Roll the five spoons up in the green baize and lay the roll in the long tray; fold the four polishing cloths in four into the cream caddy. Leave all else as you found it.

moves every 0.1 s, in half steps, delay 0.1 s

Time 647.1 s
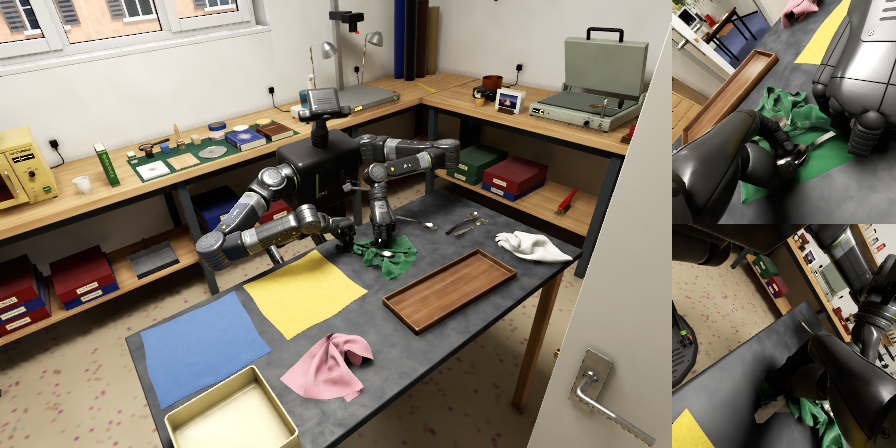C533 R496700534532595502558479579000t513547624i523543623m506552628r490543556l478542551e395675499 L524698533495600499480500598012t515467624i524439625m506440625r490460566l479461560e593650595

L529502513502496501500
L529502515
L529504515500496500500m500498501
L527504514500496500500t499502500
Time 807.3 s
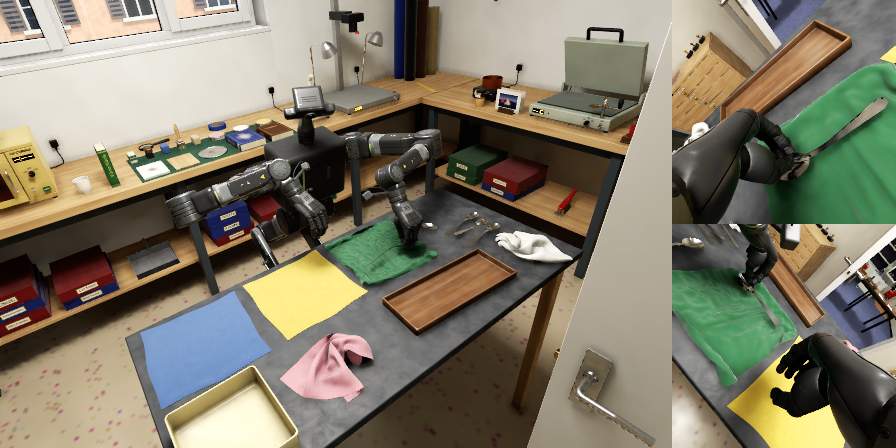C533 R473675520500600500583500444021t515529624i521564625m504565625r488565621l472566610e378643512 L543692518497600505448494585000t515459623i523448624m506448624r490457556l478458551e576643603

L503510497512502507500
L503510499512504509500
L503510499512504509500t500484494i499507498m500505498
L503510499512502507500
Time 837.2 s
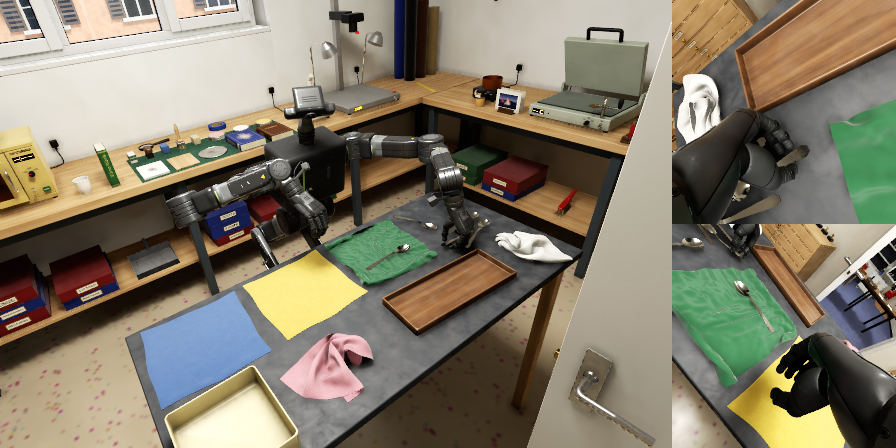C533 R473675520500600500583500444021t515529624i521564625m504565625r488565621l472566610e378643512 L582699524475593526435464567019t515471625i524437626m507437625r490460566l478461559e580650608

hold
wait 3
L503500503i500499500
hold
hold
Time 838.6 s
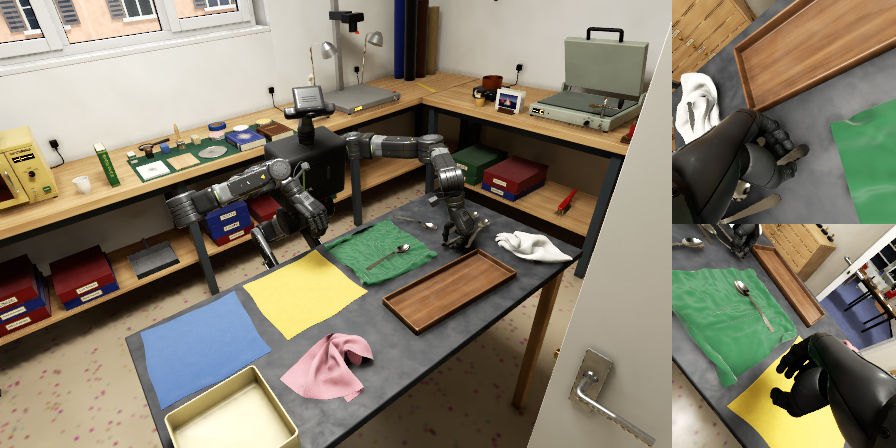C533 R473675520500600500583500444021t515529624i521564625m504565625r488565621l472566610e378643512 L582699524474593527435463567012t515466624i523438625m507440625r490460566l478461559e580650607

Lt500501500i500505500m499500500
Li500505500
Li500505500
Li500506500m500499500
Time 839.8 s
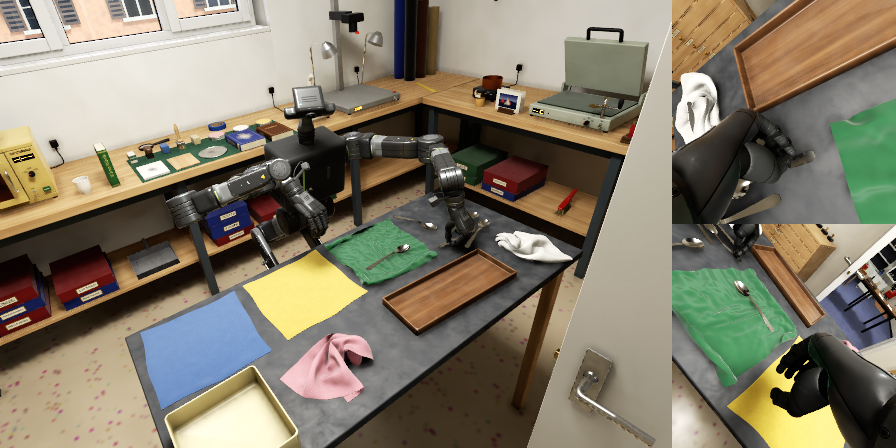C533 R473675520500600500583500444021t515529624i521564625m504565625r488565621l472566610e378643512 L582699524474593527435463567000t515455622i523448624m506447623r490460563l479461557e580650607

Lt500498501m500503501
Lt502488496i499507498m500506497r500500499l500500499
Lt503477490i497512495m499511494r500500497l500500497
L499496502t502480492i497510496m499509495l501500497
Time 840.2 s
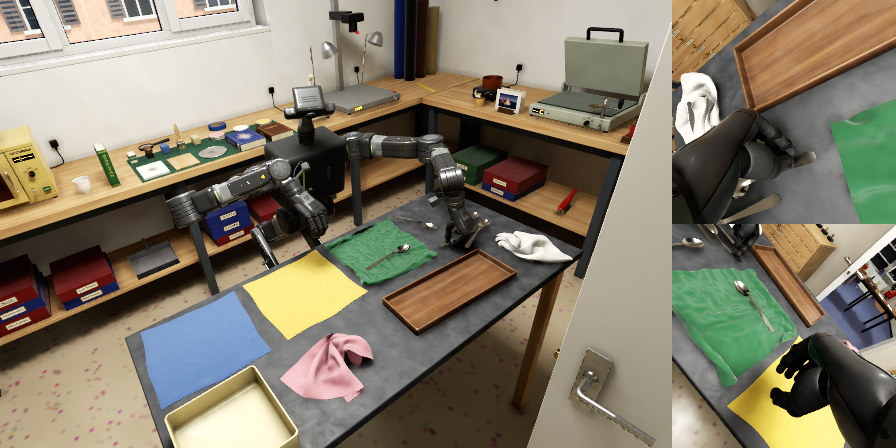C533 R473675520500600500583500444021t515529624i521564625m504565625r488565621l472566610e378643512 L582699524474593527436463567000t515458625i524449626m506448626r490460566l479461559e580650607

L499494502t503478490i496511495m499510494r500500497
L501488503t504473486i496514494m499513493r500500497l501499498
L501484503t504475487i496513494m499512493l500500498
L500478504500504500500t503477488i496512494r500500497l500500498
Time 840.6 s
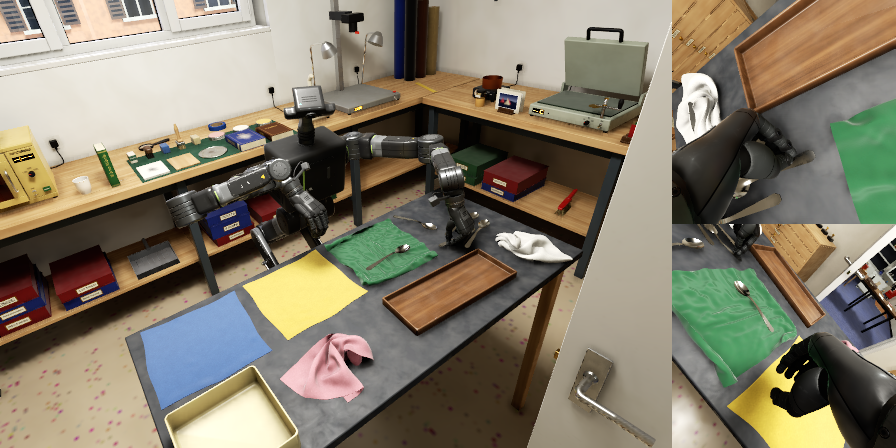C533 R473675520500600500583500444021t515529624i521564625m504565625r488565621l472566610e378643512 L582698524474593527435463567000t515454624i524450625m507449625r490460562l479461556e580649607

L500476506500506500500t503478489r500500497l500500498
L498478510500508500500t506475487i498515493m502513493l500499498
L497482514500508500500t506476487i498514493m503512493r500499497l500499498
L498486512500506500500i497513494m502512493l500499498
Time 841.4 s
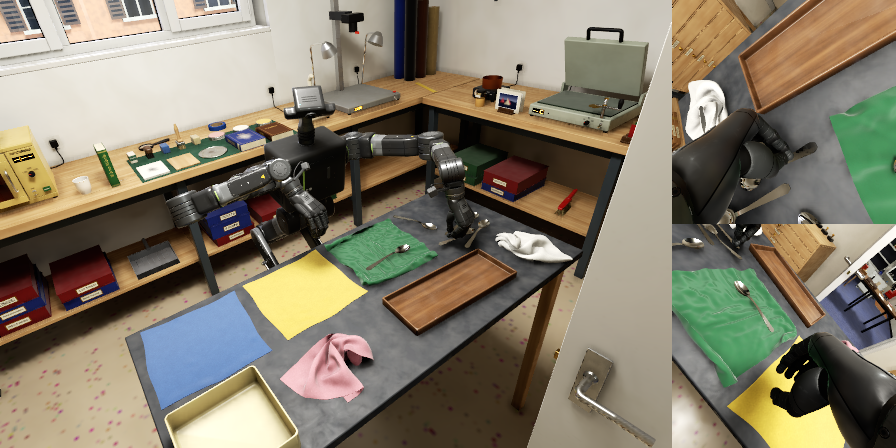C533 R473675520500600500583500444021t515529624i521564625m504565625r488565621l472566610e378643512 L582693527476593529440463571000t511450622i518452624m505448626r490459557l478459551e581647609

Lt503495497i503503500m499505498r500499498
L501498503t499505500i501498501m499500500r500499498l500499498
Lt499505500i501497501m499499500l500499500
Lt499510501i502493502m500495501r500501502l500500502
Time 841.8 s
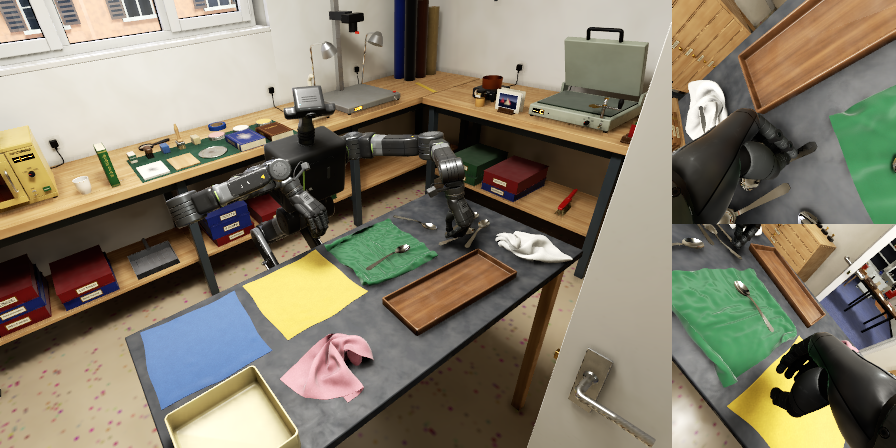C533 R473675520500600500583500444021t515529624i521564625m504565625r488565621l472566610e378643512 L582692527476593529440462571000t514451621i525452625m504449625r490458555l478458550e581647609

Lt499517502i502486503m500488502r500502506l501503506
Lt499521502i501486502m500484502r500500508l501503506
Lt500514501i501485501m501488500r500501506l501502507
Li499493499m501494500l500501505
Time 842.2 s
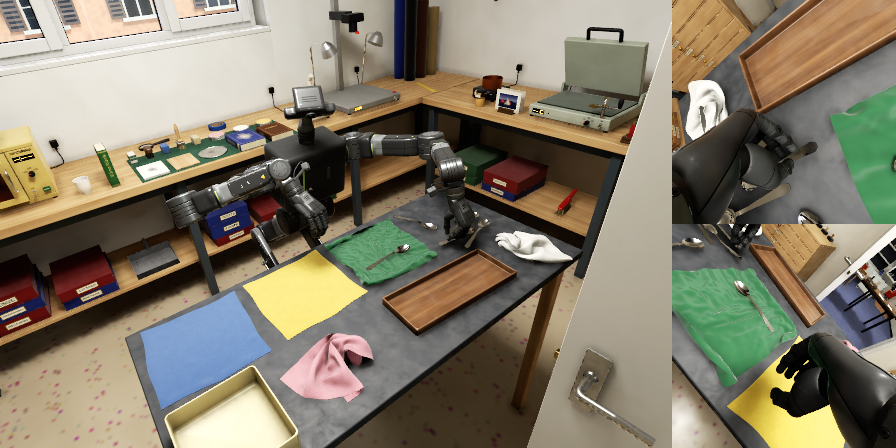C533 R473675520500600500583500444021t515529624i521564625m504565625r488565621l472566610e378643512 L582693527476593529440462571012t513466623i526440627m504438627r490459560l478460554e581647609

Lt501502501m501499500r500500502
Li498501499m501501500r500500502
Li499501499m501501499r500500502
Lt501499500r500500502
hold
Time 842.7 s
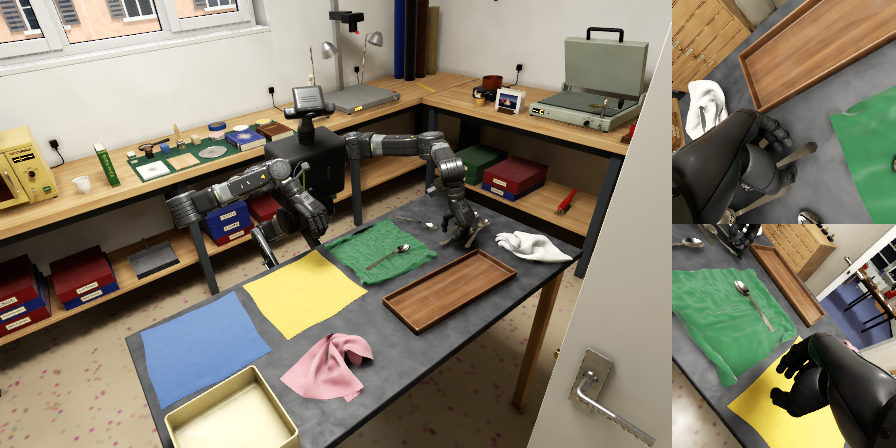C533 R473675520500600500583500444021t515529624i521564625m504565625r488565621l472566610e378643512 L582693527476593529440462571023t514473624i525434626m506434626r490459566l478461559e581647609

Lt501499501i499500500m500501500r500500501
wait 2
L497498501496502499500
L495500502495502496500
L493502502490504492500
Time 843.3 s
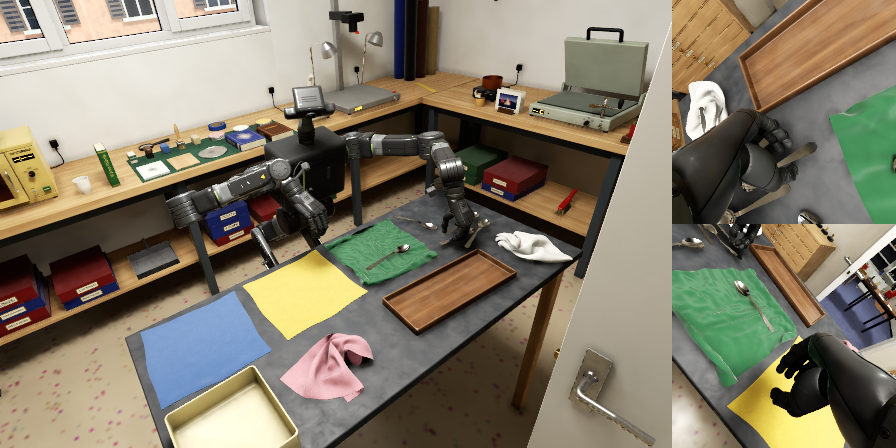C533 R473675520500600500583500444021t515529624i521564625m504565625r488565621l472566610e378643512 L581693527477593527440464572022t515472625i524434626m506435626r490460566l478461559e581647610

L490506503485506488500
L489508502482506487500
L489510502482506487500
L491512501486506491500
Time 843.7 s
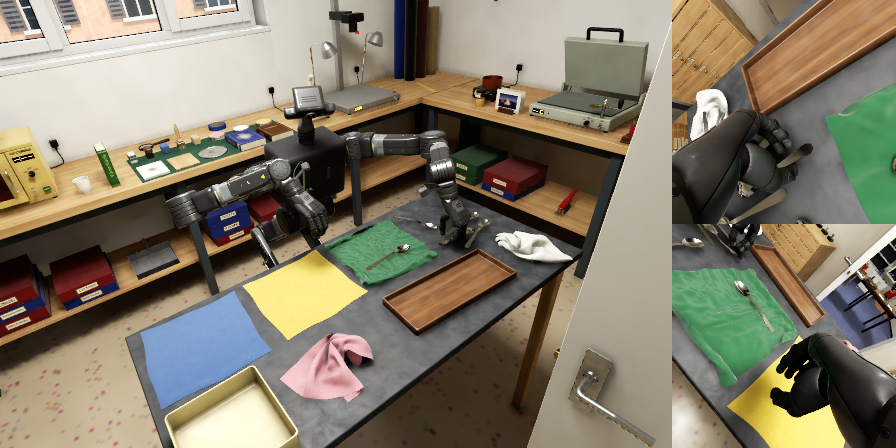C533 R473675520500600500583500444021t515529624i521564625m504565625r488565621l472566610e378643512 L580695526486597518441478577022t515472625i524434626m506435626r490460566l478461559e584649615

L495514502492504493500
L497514501
L499512502498500499500
L499508502
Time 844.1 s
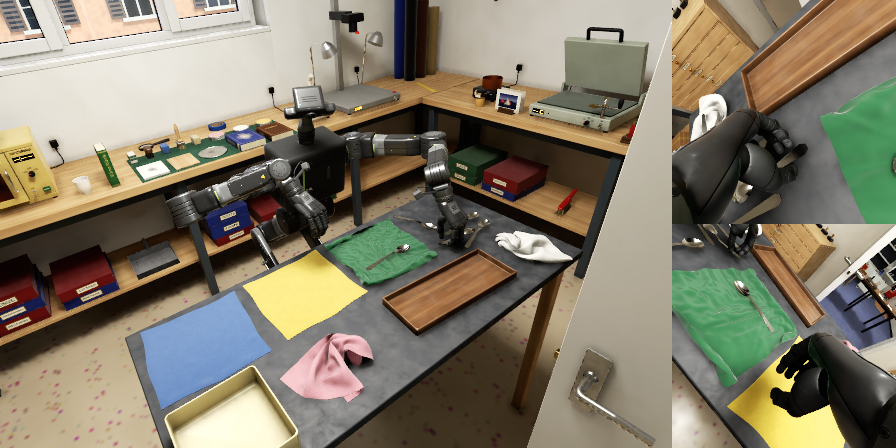C533 R473675520500600500583500444021t515529624i521564625m504565625r488565621l472566610e378643512 L579697526490598515441482579022t515472625i524434626m506435626r490460566l478461559e584650617

L499506502
hold
hold
hold
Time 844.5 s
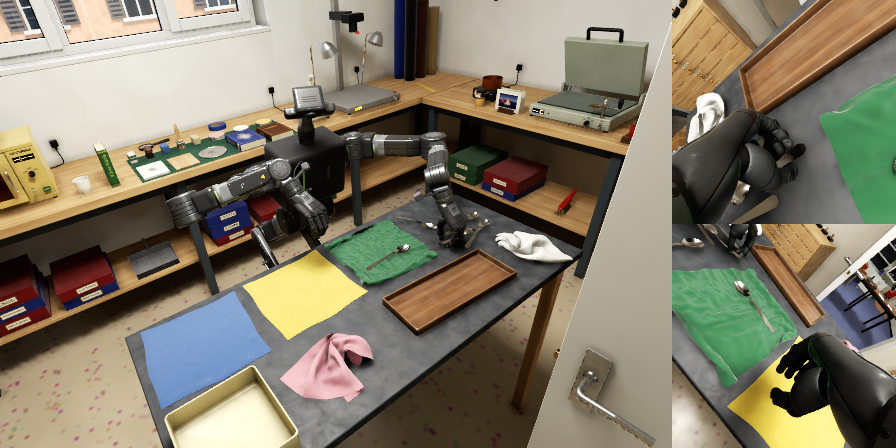C533 R473675520500600500583500444021t515529624i521564625m504565625r488565621l472566610e378643512 L579699526490598514441482579022t515472625i524434626m506435626r490460566l478461559e585651617

hold
Lt500498500i500503500m500502500
Lt500494500i500507500m500506500
hold
Lt500494499i500507499m500506499
Lt500494499i500507499m500506499
Lt500499500i500502500m500506500
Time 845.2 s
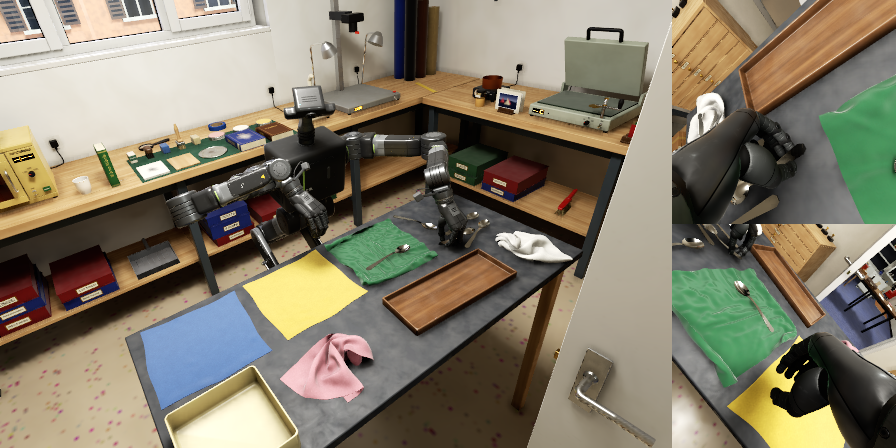C533 R473675520500600500583500444021t515529624i521564625m504565625r488565621l472566610e378643512 L579699526490598514441482579011t515467625i524441626m506441626r490460566l478461559e585651617

Lt501490497i499505498m500504498
Lt502478492i497511496m499509495r500500497l501500498
Lt504468485i496516493m499514492
Li497514494l501499497
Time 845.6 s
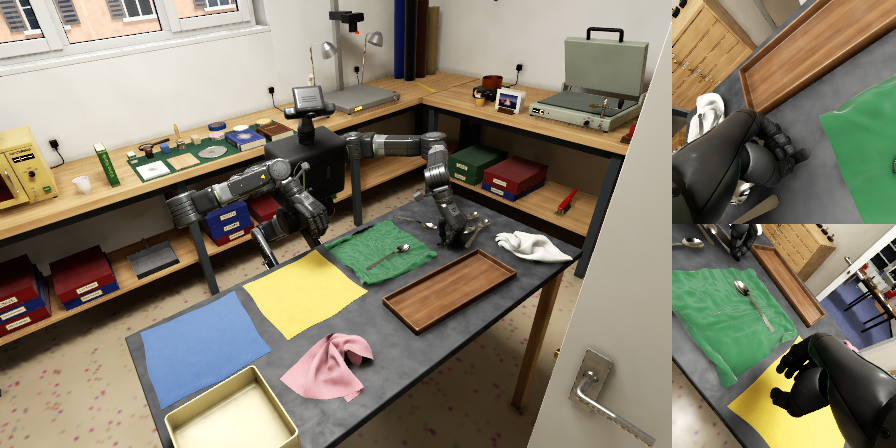C533 R473675520500600500583500444021t515529624i521564625m504565625r488565621l472566610e378643512 L579699526490598514441482579000t516458622i523447624m506447624r490460565l478461559e585651617

Lr500500497
Lt500507504i502500501m501498503r500500503l500500503
Lt500505504i502502501m501499503
Lt500504503m501500502
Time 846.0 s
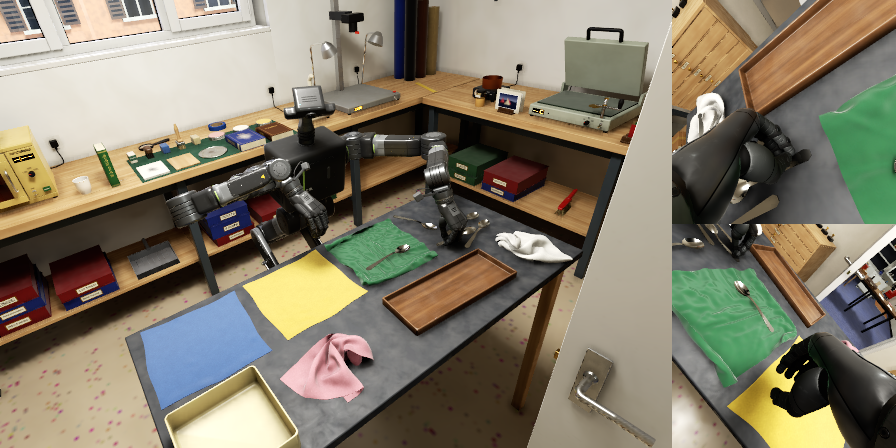C533 R473675520500600500583500444021t515529624i521564625m504565625r488565621l472566610e378643512 L579699526490598514441482579000t515454621i523447625m505450623r490460562l479460557e585651617

Lt500495498i499504498m500503498r500500501l500500501
Lt502480491i497511495m499510494r500500497l500500497
Lt503470484i495516492m498515491l501500497
Lt504470484
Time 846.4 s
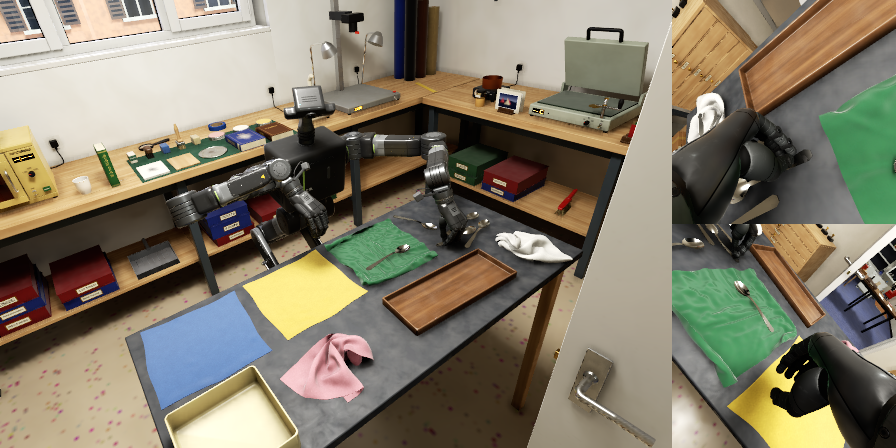C533 R473675520500600500583500444021t515529624i521564625m504565625r488565621l472566610e378643512 L579699526490598514441482579000t516454623i524449625m506451624r490460565l479461558e585651617

Lr500500497l501499497
Lt503474485
Lr500500497
Lr500500497l500500498
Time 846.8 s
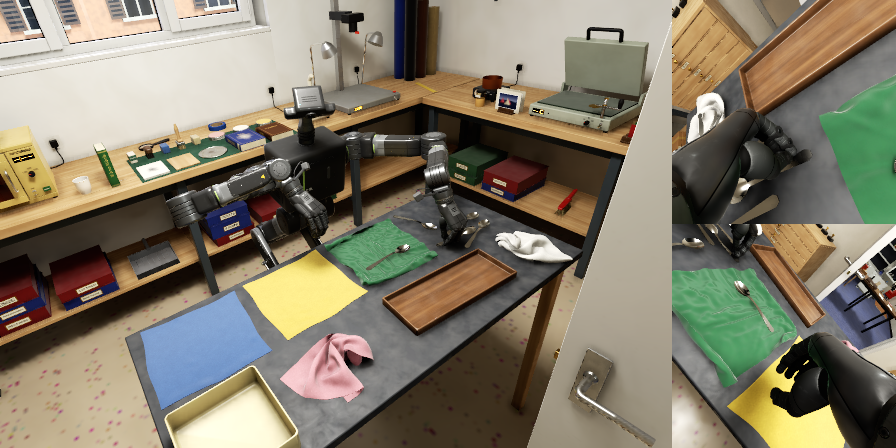C533 R473675520500600500583500444021t515529624i521564625m504565625r488565621l472566610e378643512 L579699526490598514441482579000t516452622i525449625m507451624r491460561l479460555e585651617

Ll500500498
Lr499499497l500500498
Ll500499498
Lt503475486
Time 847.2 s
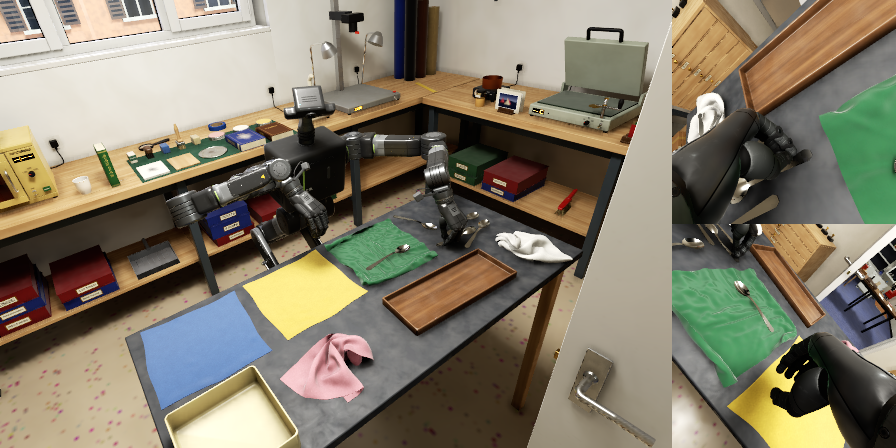C533 R473675520500600500583500444021t515529624i521564625m504565625r488565621l472566610e378643512 L579699526490598514441482579000t516452622i525449625m507451624r490459558l479460553e585651617

L499494502t502485492i496508496m499505496r500500501l500500501
L501490503498500499500t500509500i499492500m501488500r500500504l501502503
L501482503496498499500t499528503i500480501m501480502r500499506l500501505
L502476505497496497500t499530503m501477502r500501507l500501503
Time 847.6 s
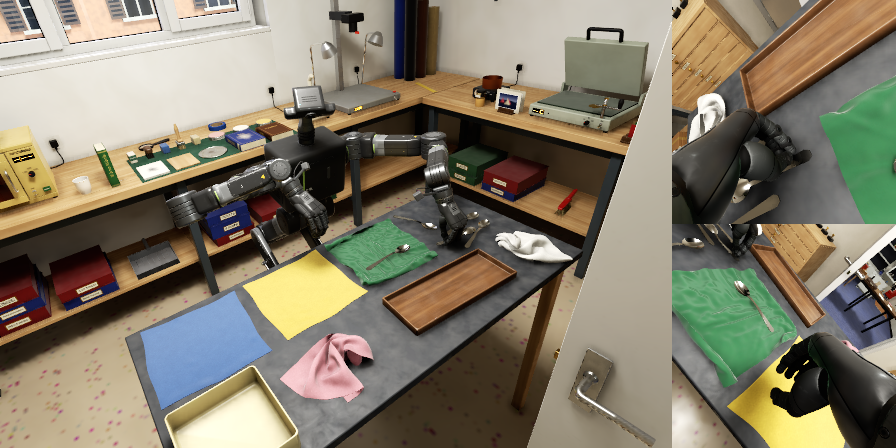C533 R473675520500600500583500444021t515529624i521564625m504565625r488565621l472566610e378643512 L579697526490599513441483579001t516458622i524442625m507442624r490459561l479461555e585651617

L511468511497496497500i500483500m499482501l500500502
L523466517495494496500r500501503l500500502
L543468529495490496500m499496500
L555472540495488496500
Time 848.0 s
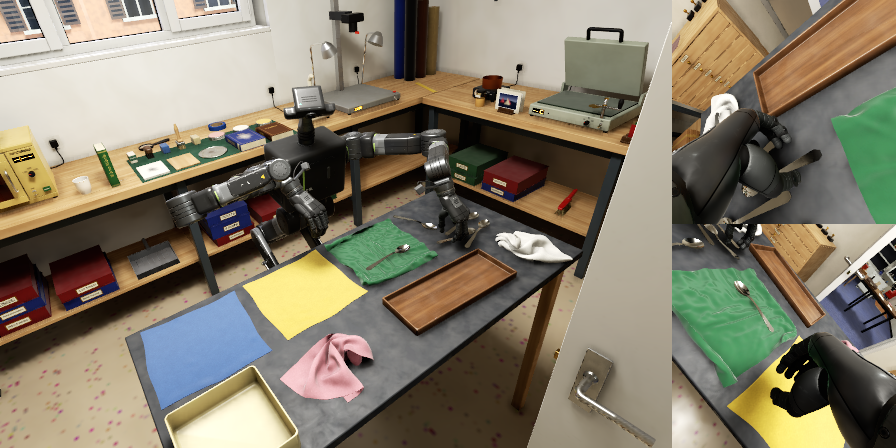C533 R473675520500600500583500444021t515529624i521564625m504565625r488565621l472566610e378643512 L582692528492599510438487577041t515482625i524426625m506425625r490460566l478461557e585649619

L570474548495488496500l501500501
L576476552493488495500e514496554
L580480554495486496500l501500501e511494555
L581486556495486496500e510498553
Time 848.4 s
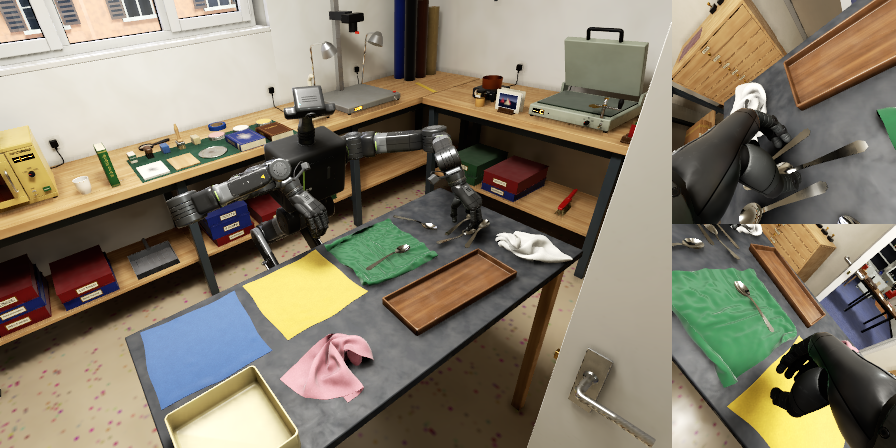C533 R473675520500600500583500444021t515529624i521564625m504565625r488565621l472566610e378643512 L599687538494600506430492571043t515482625i524425625m506424625r490460566l479460559e589648631

L580496556497486497500e508504548
L576504552499488497500
L566512546499490497500
L552520537499492497500
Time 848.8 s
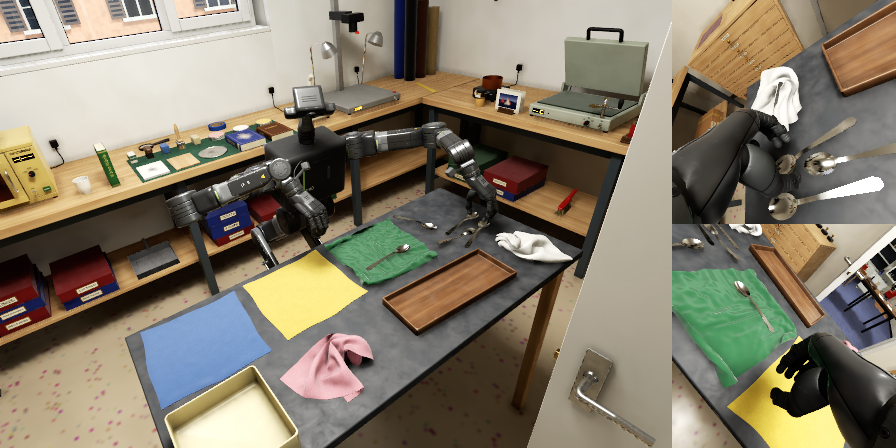C533 R473675520500600500583500444021t515529624i521564625m504565625r488565621l472566610e378643512 L612687547495600504425494566043t515482625i524425625m506424625r490460566l479460559e590649639

L533522525499494497500
L518520513
L506516507
L499510502
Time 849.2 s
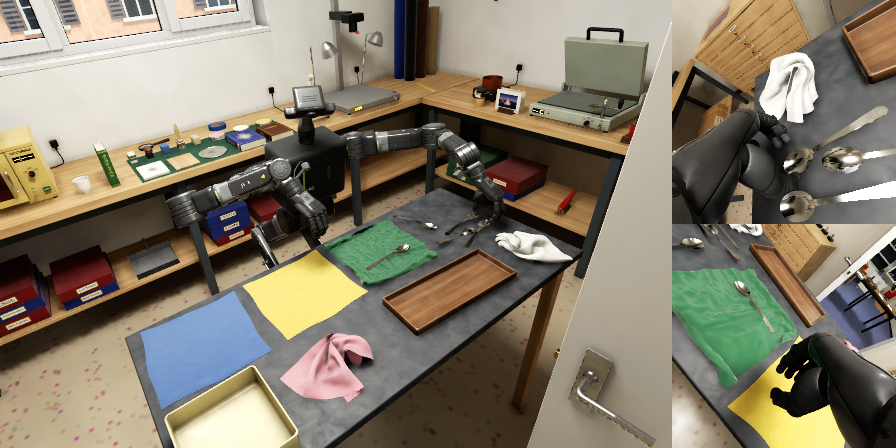C533 R473675520500600500583500444021t515529624i521564625m504565625r488565621l472566610e378643512 L619692551496600503423495563043t515482625i524425625m506424625r490460566l479460559e590651643

L497504501
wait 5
L497496501
L496496500
hold
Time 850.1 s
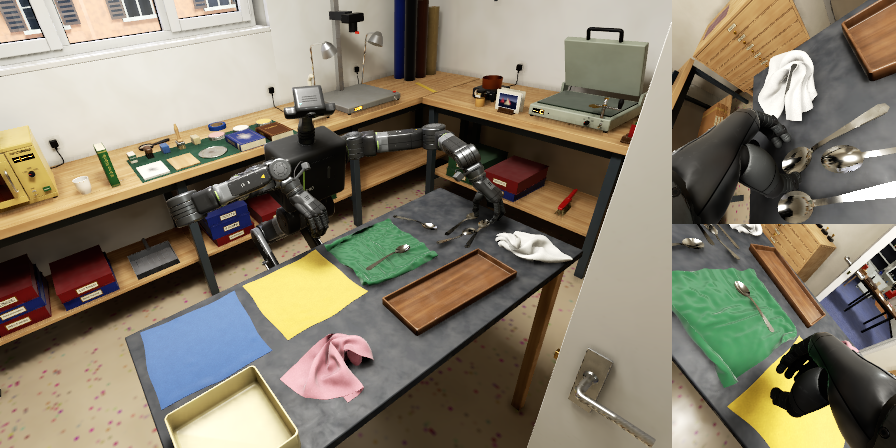C533 R473675520500600500583500444021t515529624i521564625m504565625r488565621l472566610e378643512 L619693551496600503423495563043t515482625i524425625m506424625r490460566l479460559e590652643

hold
hold
L499500502
L499502502
L499506502
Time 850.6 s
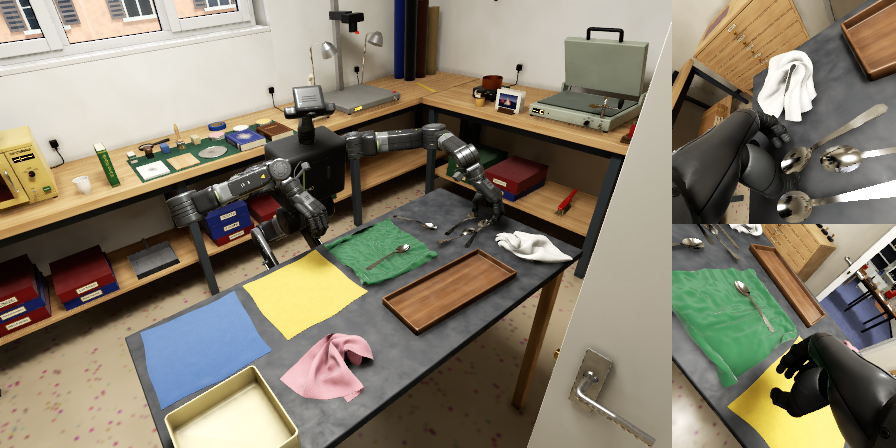C533 R473675520500600500583500444021t515529624i521564625m504565625r488565621l472566610e378643512 L618693551496600503423495563043t515482625i524425625m506424625r490460566l479460559e590652643

L497508501
L497510501
L497512501
L499512502
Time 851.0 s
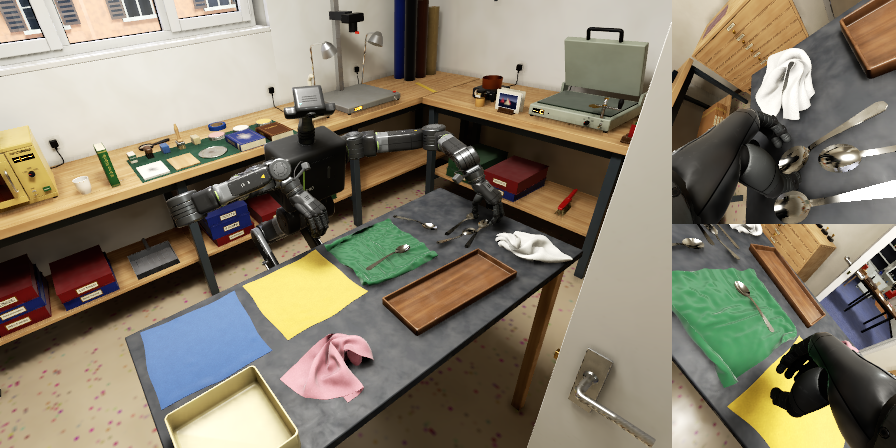C533 R473675520500600500583500444021t515529624i521564625m504565625r488565621l472566610e378643512 L618695551496600503423495563043t515482625i524425625m506424625r490460566l479460559e590653643

L499512502
L499510502
L497510501
L497508501
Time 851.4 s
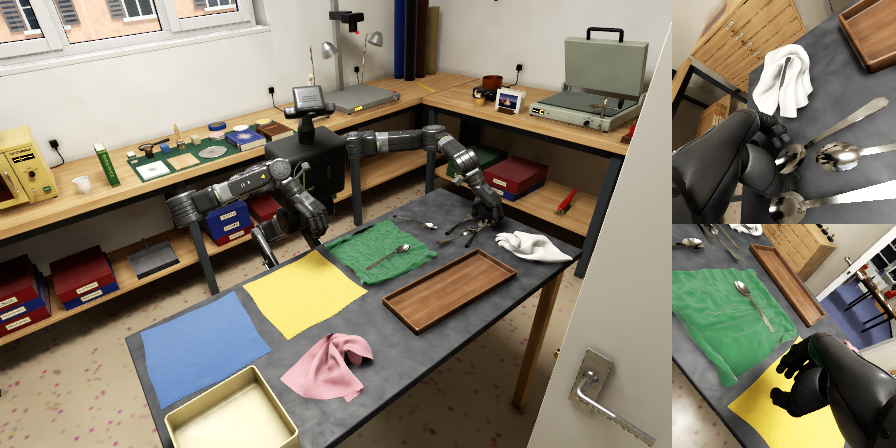C533 R473675520500600500583500444021t515529624i521564625m504565625r488565621l472566610e378643512 L618698551496600503423495563043t515482625i524425625m506424625r490460566l479460559e590654644

hold
L499500502
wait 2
Lt500494500i500505500m500505500
hold
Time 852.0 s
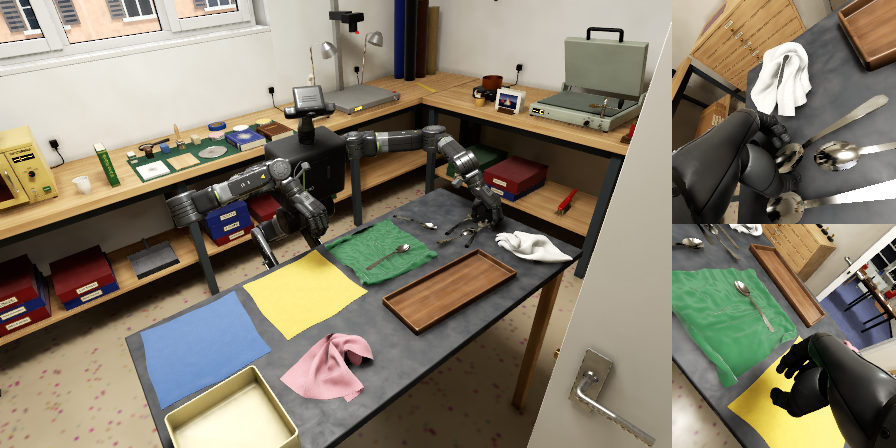C533 R473675520500600500583500444021t515529624i521564625m504565625r488565621l472566610e378643512 L618699551496600503423495563043t515482625i524425625m506424625r490460566l479460559e590654644

Lt500494500m500505500
Lt500495500i500505500m500505500
Lt500499500m500502500
Lt500498499i499500500
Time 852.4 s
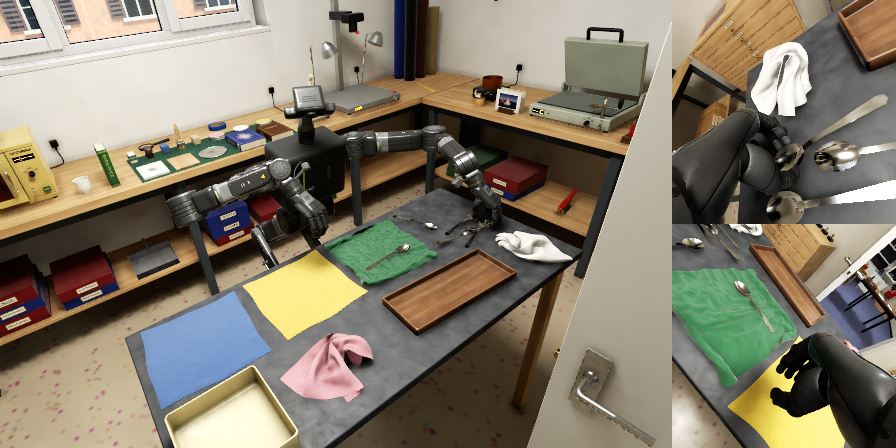C533 R473675520500600500583500444021t515529624i521564625m504565625r488565621l472566610e378643512 L618699551496600503423495563031t515477625i524430625m506430626r490460566l479460559e591654644

Lt500491498i499502500m500503499r500500499
Lt501483496i499506499m500508498r500500497l500500498
Lt501479494i499510497m500510496
Lm500509497r500500497l500500497
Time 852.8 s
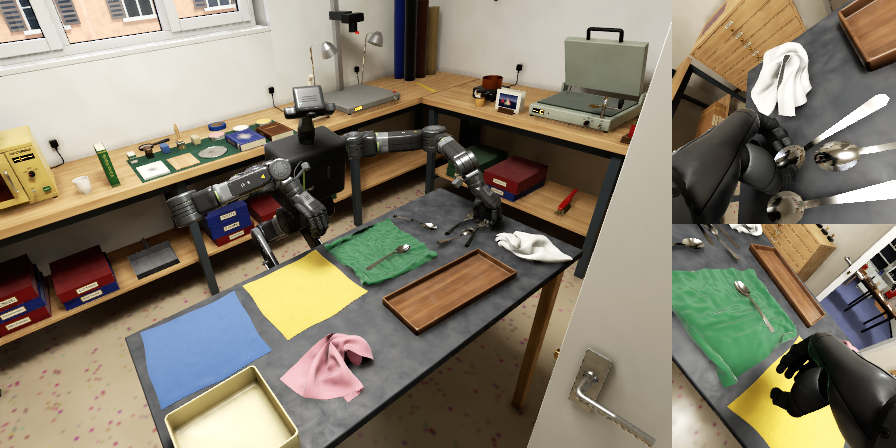C533 R473675520500600500583500444021t515529624i521564625m504565625r488565621l472566610e378643512 L618699551496600503423495563016t516466623i523435625m506435624r490460564l479460558e590654644

Lt501490497i499506498m500506498r500500497l501500498
Lt499515505i501493502m500495503r500500499l501500500
Lt499515505m500495503r500500504l500501503
Lt499505502i501497501m500500501r500499503
